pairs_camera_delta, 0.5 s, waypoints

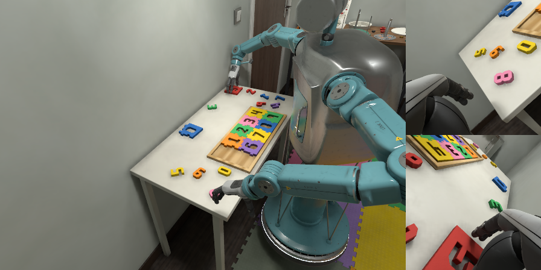R 197 -304 1597, 6 80 60, -51 54 -67, 96, tips 15 -11 123, 21 99 126, 4 104 125. L 101 224 788, 7 80 60, 84 28 -46, 96, tips 15 12 123, 21 -106 124, 4 -106 125. Base. Camera 766, -7 -79 -61

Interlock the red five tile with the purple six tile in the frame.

R: position x=+0 y=+6 z=+5 rotation rx=+0.0 ry=-0.4 rz=-0.3 grip=-5 thumb thumb_x=+0 thumb_y=+2 thumb_z=+1 index index_x=+0 index_y=+5 index_z=-1 middle middle_x=+0 middle_y=-9 middle_z=+0 | L: position x=+0 y=+0 z=+0 | base forward=+0 left=+0 turn_left=+0.0
